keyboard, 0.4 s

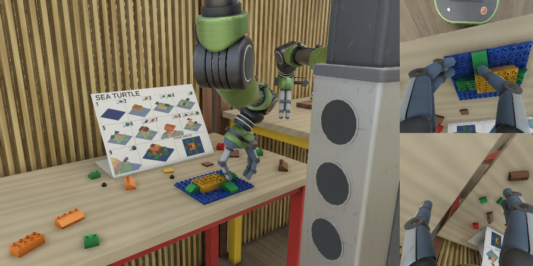R 330 272 1276, 0 100 0, -24 0 -97, 126, tips 0 -75 146, 12 74 147, -12 74 147. L 111 388 919, 0 100 0, -94 0 -34, 41, tips 0 30 145, 12 -29 147, -12 -29 147. Base. Camera 438, 0 27 96, 100 1 0

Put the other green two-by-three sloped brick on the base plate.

R> a60 f5 s24 x26 thumb 0 17 -1 index 0 -17 -1 middle 0 -17 -1 L> a24 r9 s9 q1 z2 thumb 0 1 0 index 0 -1 0
